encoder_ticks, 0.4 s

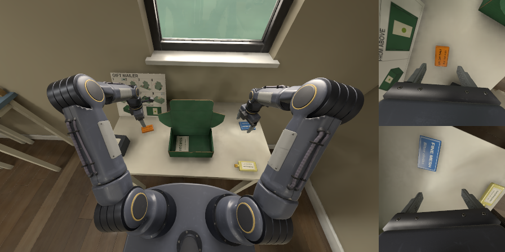R joints -1 40 -14 86 -15 51 66, 532 -292 124, 2 -2 -100, -91 -41 -1, 98. L joints 6 43 -10 81 -16 52 -73, 539 327 105, 0 0 -100, -93 -36 0, 78. Torso joints 525. Base. Head 3 54. Camera 47 5 749, 58 4 -81, 6 -100 0
2035,2507,1892,3027,1875,2626,2794,98,2119,2538,1931,2972,1870,2644,1215,78,525,0,0,2048,2088,2663

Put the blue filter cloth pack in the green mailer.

2135,2657,1876,2717,1960,2764,2840,98,2118,2537,1931,2974,1869,2644,1215,78,525,0,0,2048,2087,2663
